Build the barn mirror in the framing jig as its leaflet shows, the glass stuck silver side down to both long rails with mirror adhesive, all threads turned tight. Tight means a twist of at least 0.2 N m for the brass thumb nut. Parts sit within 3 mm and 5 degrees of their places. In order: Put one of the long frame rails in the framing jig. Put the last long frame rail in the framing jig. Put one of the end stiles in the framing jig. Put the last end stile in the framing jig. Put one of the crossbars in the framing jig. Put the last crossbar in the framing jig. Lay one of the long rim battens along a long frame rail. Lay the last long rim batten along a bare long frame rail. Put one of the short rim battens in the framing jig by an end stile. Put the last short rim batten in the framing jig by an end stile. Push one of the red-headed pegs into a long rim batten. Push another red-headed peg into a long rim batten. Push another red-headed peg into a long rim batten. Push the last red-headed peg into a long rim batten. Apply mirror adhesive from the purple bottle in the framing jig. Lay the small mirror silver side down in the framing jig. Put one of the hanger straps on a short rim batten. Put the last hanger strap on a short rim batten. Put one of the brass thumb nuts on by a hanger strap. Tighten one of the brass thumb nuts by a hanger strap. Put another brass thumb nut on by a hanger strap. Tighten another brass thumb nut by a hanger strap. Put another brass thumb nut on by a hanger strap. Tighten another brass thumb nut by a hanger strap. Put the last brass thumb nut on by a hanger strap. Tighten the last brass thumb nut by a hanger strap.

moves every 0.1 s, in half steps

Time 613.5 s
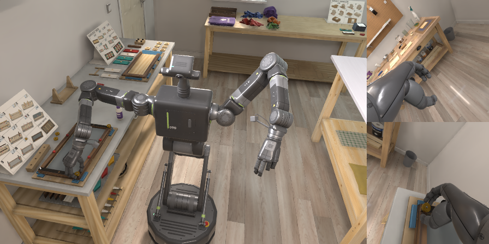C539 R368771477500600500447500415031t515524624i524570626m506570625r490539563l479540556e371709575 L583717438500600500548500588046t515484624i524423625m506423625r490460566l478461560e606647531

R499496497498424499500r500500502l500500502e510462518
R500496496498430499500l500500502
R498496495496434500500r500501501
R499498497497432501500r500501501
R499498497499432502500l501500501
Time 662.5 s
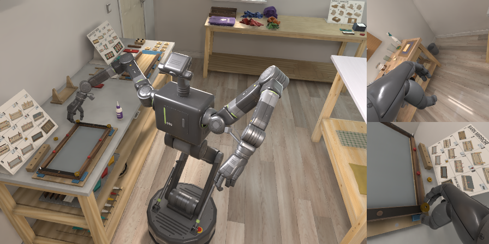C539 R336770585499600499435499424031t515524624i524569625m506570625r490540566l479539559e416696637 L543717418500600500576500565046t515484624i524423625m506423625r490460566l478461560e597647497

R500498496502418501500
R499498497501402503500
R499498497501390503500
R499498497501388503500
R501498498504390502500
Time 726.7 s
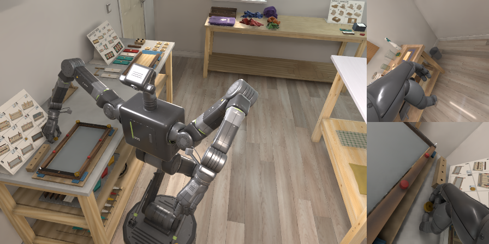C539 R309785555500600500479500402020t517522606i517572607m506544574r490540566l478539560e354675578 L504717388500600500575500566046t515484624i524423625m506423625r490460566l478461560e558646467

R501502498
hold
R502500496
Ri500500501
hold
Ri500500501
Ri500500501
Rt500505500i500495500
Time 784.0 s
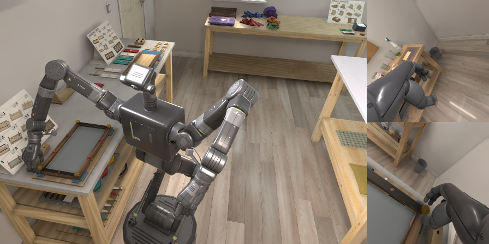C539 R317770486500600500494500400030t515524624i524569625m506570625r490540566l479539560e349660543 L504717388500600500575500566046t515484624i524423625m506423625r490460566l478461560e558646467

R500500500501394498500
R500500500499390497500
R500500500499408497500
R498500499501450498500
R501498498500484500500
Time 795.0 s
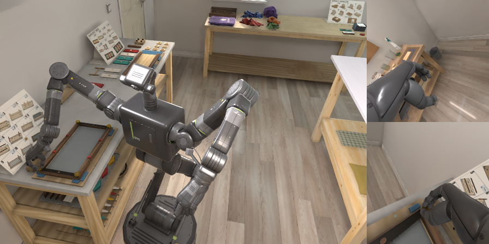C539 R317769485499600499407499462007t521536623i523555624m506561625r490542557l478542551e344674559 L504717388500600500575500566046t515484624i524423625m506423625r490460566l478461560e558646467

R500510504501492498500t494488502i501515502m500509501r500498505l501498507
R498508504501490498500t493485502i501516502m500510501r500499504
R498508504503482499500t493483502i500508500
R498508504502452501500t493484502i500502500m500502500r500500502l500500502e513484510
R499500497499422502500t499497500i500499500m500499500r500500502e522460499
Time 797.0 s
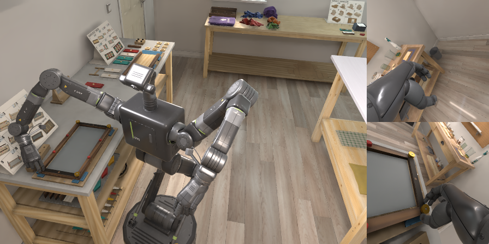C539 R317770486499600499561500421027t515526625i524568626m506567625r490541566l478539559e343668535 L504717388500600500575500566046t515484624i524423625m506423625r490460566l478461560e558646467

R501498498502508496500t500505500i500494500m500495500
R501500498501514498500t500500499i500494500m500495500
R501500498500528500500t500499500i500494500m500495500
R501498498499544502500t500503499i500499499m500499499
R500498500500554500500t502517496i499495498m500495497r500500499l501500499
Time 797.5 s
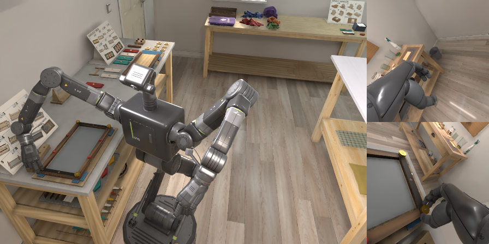C539 R317770486500600500548500412020t515526625i524560626m506562626r490541566l478539559e345666538 L504717388500600500575500566046t515484624i524423625m506423625r490460566l478461560e558646467

R499500502500554500500t503529490i498489496m500488494r500500497l501500497
R500500500500554500500t505535485i497484494m499483492
R501498498500554500500t506533486r500500497l501500497
R499498497500554500500t508529488i497486494m499484492r500500497
R497498497500556500500t511532487i496485494m500482492l500500498
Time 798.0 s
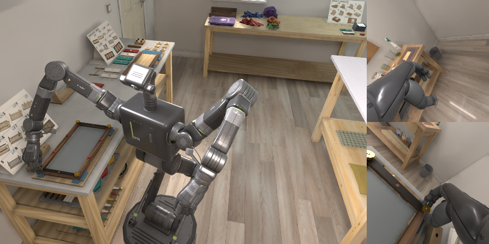C539 R317770486501600500500500400014t509531623i525559625m505563625r490540562l479539556e348662545 L504717388500600500575500566046t515484624i524423625m506423625r490460566l478461560e558646467

R497498497501556503500t514532486i496486494m500482491r500500497l500500498
R496498498501552503500t516532486l500500498
R498500499500542500500t517532486r500501497l500501498
R500500500500530500500t519532486l500501498
R500500500500516500500
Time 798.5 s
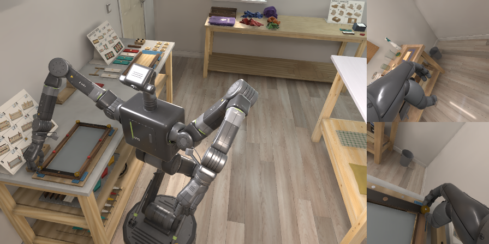C539 R317770486500600499456499410013t505533622i524559625m509563625r490541557l479540552e349663552 L504717388500600500575500566046t515484624i524423625m506423625r490460566l478461560e558646467

Rt522531486i497485493m496481490r499501499l500501499
hold
Rt510527488i497485494m498483492r500501499l500501499
R498500499500500500500
hold
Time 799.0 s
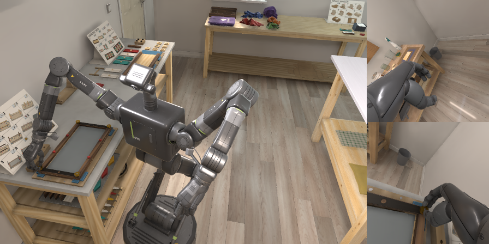C539 R316769486499600499454499411007t511537622i524556624m507561625r490542556l478542551e350662553 L504717388500600500575500566046t515484624i524423625m506423625r490460566l478461560e558646467

hold
hold
R501500498
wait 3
Rr499501500
R500504500t507524491i497489496m498486494r499501501l500500501
R502508501501496498500t505509497i499500499m499496498r500499502l501499503
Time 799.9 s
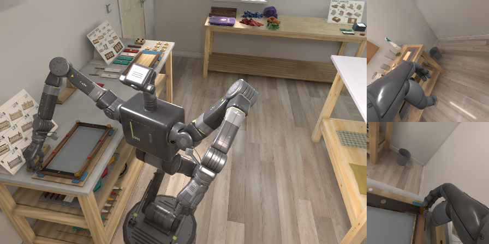C539 R317769486499600499454499411007t511536623i523556624m506560625r490543557l478542551e350662553 L504717388500600500575500566046t515484624i524423625m506423625r490460566l478461560e558646467

R502510501503494499500t504492501i501511501m499507500r500498505l501498507
R502510501503492499500t504487502i501514501m500510501r500498508l500498504
R501508498501490498500t505484502i501514501m500510501
R500508500501482498500t506483503i499506500m500505500r500500504l500500502
R502508501500454500500t506482503i499501500m500501500
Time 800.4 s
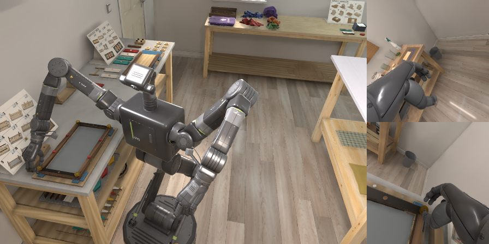C539 R316769485499600500466500406025t513531622i524571625m506571625r490540565l478540557e350661549 L504717388500600500575500566046t515484624i524423625m506423625r490460566l478461560e558646467

R503508503500424500500t506482503m500499500
R501506503500408500500l501500501
R498500499500404500500t499502500
R499500497502404501500t497507500
R498500499502412501500t497507500l500499501
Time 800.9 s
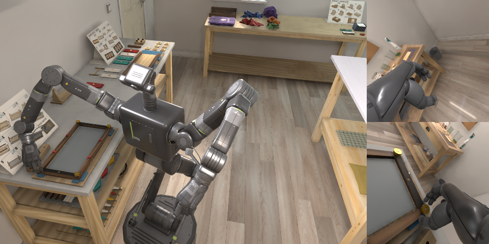C539 R317770486498600500547501412035t516521625i523571625m506570625r490541566l479539559e345665539 L504717388500600500575500566046t515484624i524423625m506423625r490460566l478461560e558646467

R500498500501444498500
R500498500501480498500l500500501
Rt500501500
hold
Rt500503500i500498500m500498500
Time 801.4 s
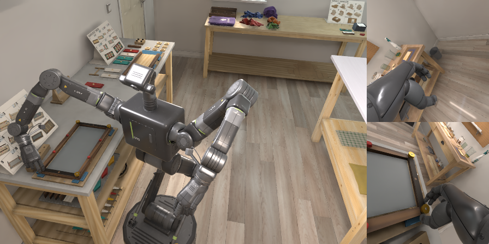C539 R317770486499600500561501421032t515523625i523570625m506570625r490541566l478539560e343668535 L504717388500600500575500566046t515484624i524423625m506423625r490460566l478461560e558646467

R501500498500502500500t500506500i500496500m500495500
R501500498499504497500i500496500
R501500498499508497500t500505500i500496500m500495500
R501498498500512500500t500500499i500496500m500495500
R501498498500528500500i500496500m500495500
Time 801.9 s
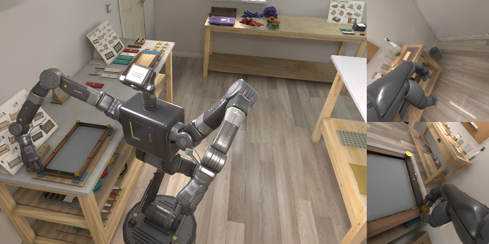C539 R317770486500600500555500416021t515527625i523564625m506563626r490541566l478539560e343668536 L504717388500600500575500566046t515484624i524423625m506423625r490460566l478461560e558646467

R501498498500544500500i500496500m501500500
R500500500500554500500i500495500
R500500500500556500500t500499500i500495500m500501499
R500500500500554500500t500506499i500498499m499495498l501500499
R498498499500554500500t502517496i498493497m499490497r500500498l501500497
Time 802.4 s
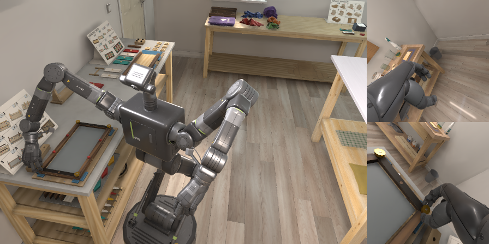C539 R317770486500600500510500400019t514527624i524560625m506563625r490541566l479539559e347664543 L504717388500600500575500566046t515484624i524423625m506423625r490460566l478461560e558646467

R498498499500554500500t503525492i498490495m499486495r500500497
R498498499502554501500i498489496r500500497l501500497
R496498498501554503500t505525491i498488496m499485494r500500497
R494498499501554503500t504527489i497488495m499483492r500500497l501500498
R494498499500544500500t505529488i497487495m499481491r500500497l500500498
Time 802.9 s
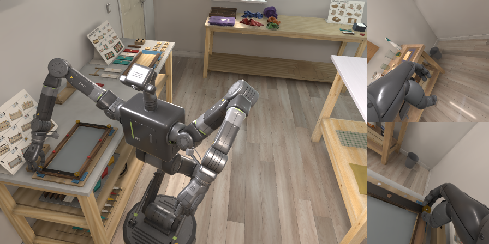C539 R318770486500600500462500407014t513531623i524557624m506564626r490540561l479539555e349662550 L505717388500600500575500566046t515484624i524423625m506423625r490460566l478461560e558646467

R493500501500530500500i497488495m499480490r500500497l500500498
R491500500501516503500l500500498
R490498502t508529488r500501497l500501498
hold
hold
R498500499500500500500t509529487i498490495r500501499l500501499
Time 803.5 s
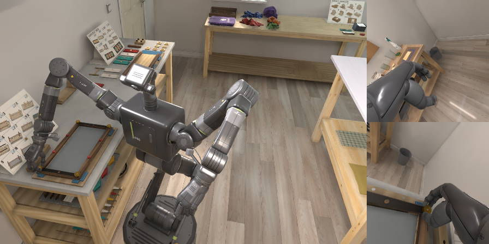C539 R318770485500600500454500411014t511531623i523556624m504564626r490541557l479540552e349663553 L505717387500600500575500566046t515484624i524423625m506423625r490460566l478461560e558646467

hold
hold
Rt509529488i498491496m502478489r499501499l500501499
R498500499500500500500
hold
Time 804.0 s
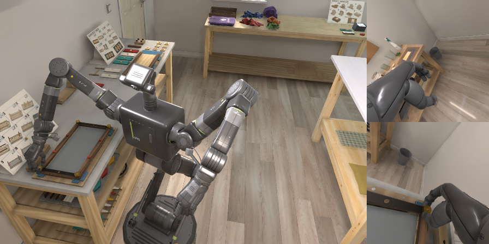C539 R318770486500600500454500411014t513531623i523557624m510564626r490542556l478542551e349663553 L504717388500600500575500566046t515484624i524423625m506423625r490460566l478461560e558646467

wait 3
Rt509530487m493478488r500501500
hold
hold
R496498500t508524491i499493498m494481491
R492498503500498500500t503510497i499497499m497493497
R492498503502496501500t499500500i500501500m501500500
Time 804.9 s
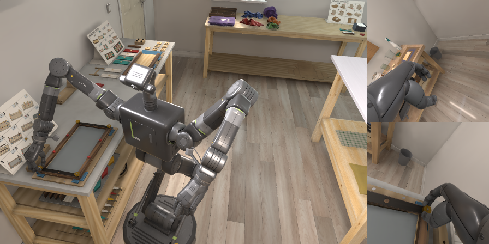C539 R318770486500600500455500411014t514531623i524557624m510564625r490543556l478542550e349663553 L504717388500600500575500566046t515484624i524423625m506423625r490460566l478461560e558646467

R491498500502494501500t499499500m501501500
R493498501500492500500t500498500i500501500m501501500
R495500502499492502500t500498499i500501499m501501499
R496498500499492502500t500496500i500505500m501505499r500499501l500500501
Rt501494500i500510500m498506499r500498503l500498504
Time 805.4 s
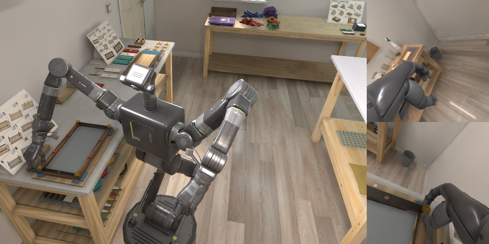C539 R317770486500600500460500408021t513527623i524561624m512567625r490543556l478542550e349662552 L504717388500600500575500566046t515484624i524423625m506423625r490460566l478461560e558646467

Rt501496501i499511501m497504500r500498507l501497504
R499500497500498500500t501498501m496501500r500500505l501499503
Ri500502501r500500502l501500502
Ri500499500m498499500r500500502l500500502
R501496498t501500500
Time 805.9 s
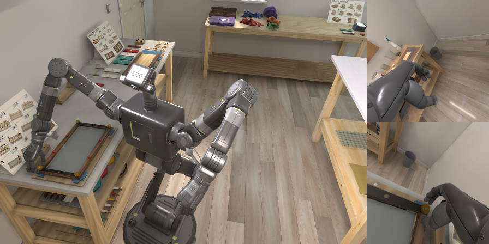C539 R317770486500600500463499407033t514523624i523571625m507571625r490541563l478540556e349662551 L504717388500600500575500566046t515484624i524423625m506423625r490460566l478461560e558646467

R501482498i500499500r500500502l500500502
R503462499r500500502
R511436501502496501500l501500502
R521416503503492499500
R529410504501490498500r500499501e572432482
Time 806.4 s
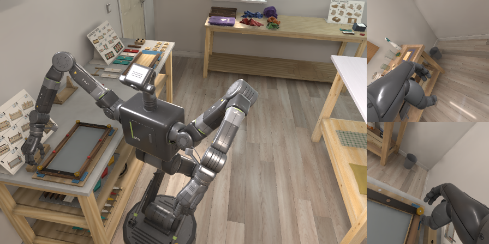C539 R320755487500600500466500406033t515523624i523571625m507571625r490541565l479539559e359651546 L504717388500600500575500566046t515484624i524423625m506423625r490460566l478461560e558646467

R533414504500488500500l500500501e563454525
R534416507501486498500e554476560
R535410510501488498500e552488579
R537406510501492498500e552496583
R540398509e553504586
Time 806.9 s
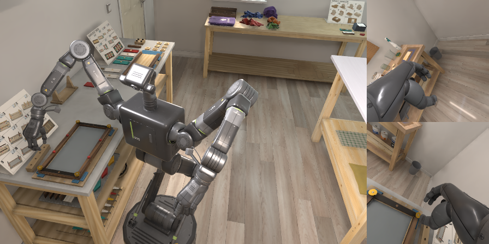C539 R330732489500600500475500403033t515523624i523571625m507571625r490540566l478539559e374644561 L504717388500600500575500566046t515484624i524423625m506423625r490460566l478461560e558646467

R538402509e547510575
R532416506e537512559
R522440504e523510537
R511470501e509506519
Re502504505
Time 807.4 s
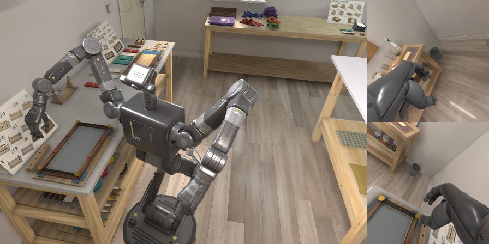C539 R336716491500600500475500403033t515523624i523571625m507571625r490540566l478539559e383646575 L504717388500600500575500566046t515484624i524423625m506423625r490460566l478461560e558646467

hold
hold
hold
hold
hold
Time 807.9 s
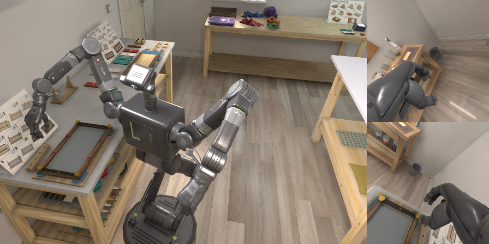C539 R336716491500600500475500403033t515523624i523571625m507571625r490540566l478539559e383646575 L504717388500600500575500566046t515484624i524423625m506423625r490460566l478461560e558646467

hold
hold
hold
hold
hold
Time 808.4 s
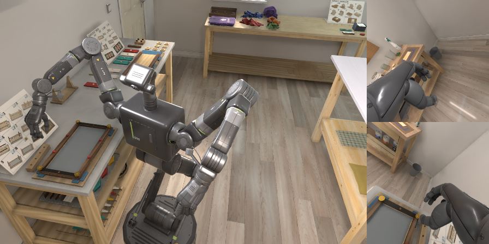C539 R336716491500600500475500403033t515523624i523571625m507571625r490540566l478539559e383646575 L504717388500600500575500566046t515484624i524423625m506423625r490460566l478461560e558646467

done
